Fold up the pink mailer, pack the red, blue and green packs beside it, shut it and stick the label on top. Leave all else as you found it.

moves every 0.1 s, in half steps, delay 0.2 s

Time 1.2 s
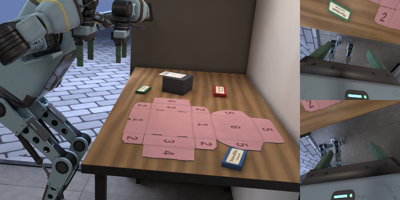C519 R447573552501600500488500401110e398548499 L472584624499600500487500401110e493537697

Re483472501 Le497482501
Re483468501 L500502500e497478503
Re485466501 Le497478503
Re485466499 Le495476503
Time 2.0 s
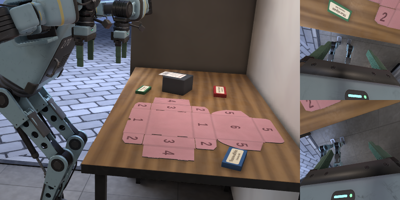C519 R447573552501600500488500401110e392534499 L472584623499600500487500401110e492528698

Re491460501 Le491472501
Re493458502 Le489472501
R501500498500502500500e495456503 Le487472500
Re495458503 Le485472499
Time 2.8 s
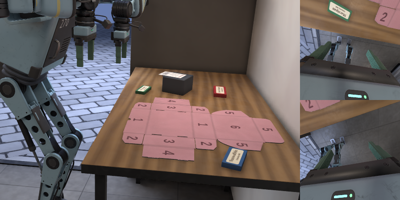C519 R447573552500600500488500401110e389517500 L472584623499600500487500401110e486516698

Re499476502 Le487482500
R500498500e499480502 Le488486498
Re499486502 L500498500
R502496501
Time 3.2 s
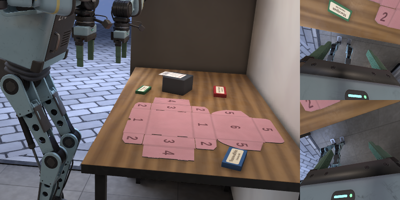C519 R447573552500600500488500401110e389512501 L472584623499600500487500401110e484512698

L500498500
hold
hold
hold
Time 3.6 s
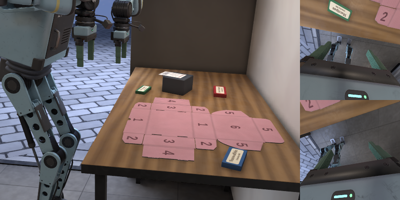C519 R447573552500600500488500401110e389511501 L472584623499600500487500401110e483512698

hold
hold
L497500497499498502500
L488500492496494507500
L480500485492490512500e497504503
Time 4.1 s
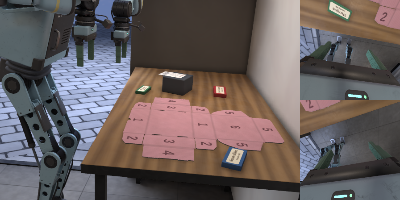C519 R447573552500600500488500401110e389511501 L472584623499600500488499401110e483512698

L471500480490484518500e497506503
L463500473488478523500e499514504
L454500466484474530500e502526507
L450488459482468536500e501526511
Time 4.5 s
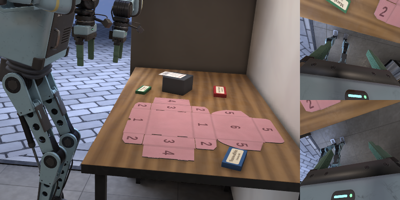C519 R447573552500600500488500401110e389510501 L466584619486599492500492400110e483514698

L446482453482462542500e499528510
L447474445482456549500e497532510
L450464440480452555500e496538511
L458452436482446561500e495542515
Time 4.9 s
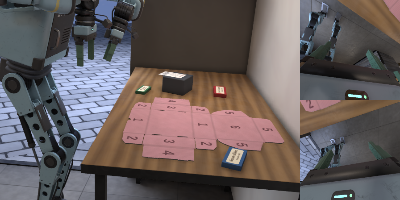C519 R447573552500600500488500401110e389510501 L455580609462588472532484407110e482520700

L467440433484442568500e493546515
L483432429486438575500e491548514
L504424430488436582500e491550516
L529422436492434590500e487552519
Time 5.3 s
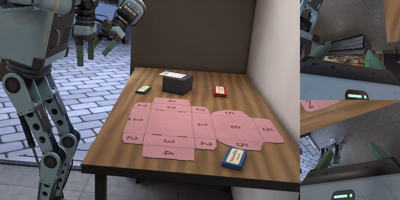C519 R447573552500600500488500401110e389510501 L448568594443558441573502431110e481529703

L554424444494432597500e485554520
L581430453496430604500e481556521
L605448467496432608500e478558522
L630464481498432611500
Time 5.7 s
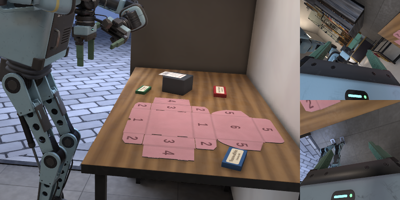C519 R447573552500600500488500401110e389510501 L459552582455516412576558471110e478540706

L650486498498432611500
L661506517499432607500
L665530537499432605500
L659552554497432604500
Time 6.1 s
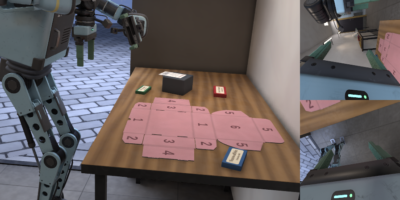C519 R447573552500600500488500401110e389510501 L490548581501496400515599496110e474550711

L648576569497432604500
L628596584497434604500e484524518
L606606594497434600500e486522518
L587604602500436590500
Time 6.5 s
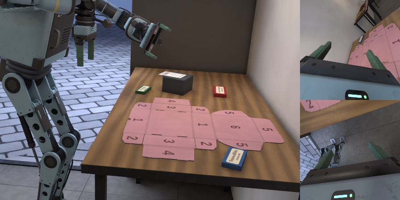C519 R447573552500600500488500401110e389510501 L522564595547515413443581483110e471554716

L572584608504438577500
L563560611507442568500e509478518
L550546611509444562500e515466518
L536534609511446556500e518464516
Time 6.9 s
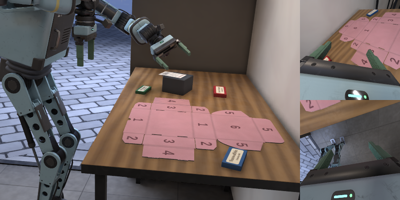C519 R447573552500600500488500401110e389510501 L539583618561551440421537451110e471554720

L518530605510448554500e514468515
L506520599509450549500e511470516
L493512592510454547500e512470514
L483510585510458545500e510474514
